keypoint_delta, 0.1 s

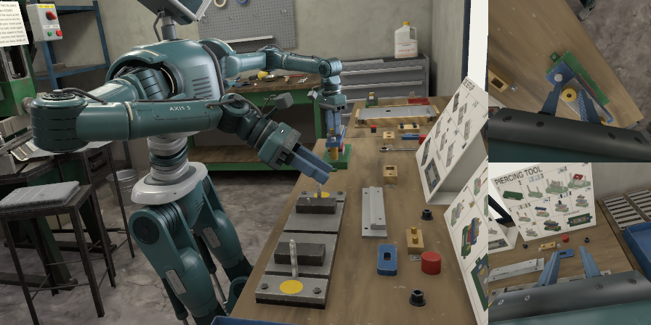R 117 279 753, 77 59 -23, -29 1 -96, 38. L 267 373 1421, 1 100 -1, -33 1 95, 34. Base. Camera 502, -4 31 95, 99 12 0

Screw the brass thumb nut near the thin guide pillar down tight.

R500500500 L501499500478500487520500514 B500500500
